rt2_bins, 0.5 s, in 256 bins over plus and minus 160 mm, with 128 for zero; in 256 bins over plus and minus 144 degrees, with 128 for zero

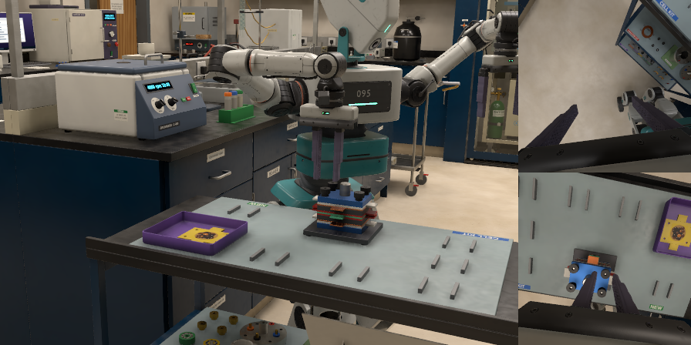R 479 -307 157, 0 0 -100, -73 -69 0, 36. L 336 355 256, 0 0 -100, 0 -100 0, 128. Base. Camera 1742 -1033 521, -89 39 -24, 40 92 1

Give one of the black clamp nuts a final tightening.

0 139 138 142 128 128 181 183 128 128 128 128 128 128 0 128 128 128
